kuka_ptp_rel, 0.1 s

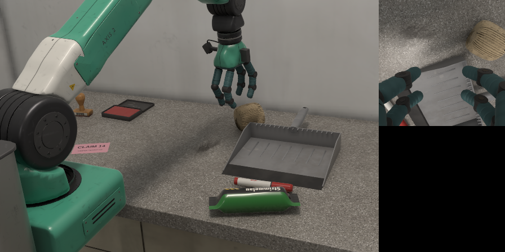R joints 10 53 67 -2 56 8, 680 -114 143, 7 -4 -100, 95 -30 8, 53, tips 19 -35 147, 18 35 147, -18 34 147, -18 -35 147. Torso joints 929. Camera -531 -587 637, 82 41 -40, 42 -90 -7

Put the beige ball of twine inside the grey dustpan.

PTP_REL {A1 0.71, A2 1.09, A3 -2.08, A4 2.46, A5 0.34, A6 1.39}
GRIP(90.4)
SET_thumb({thumb_x 0.0, thumb_y -8.4, thumb_z 0.0})
SET_index({index_x 0.0, index_y 8.3, index_z 0.0})
SET_middle({middle_x 0.0, middle_y 9.3, middle_z 0.0})
SET_ring({ring_x 0.0, ring_y -8.3, ring_z 0.0})
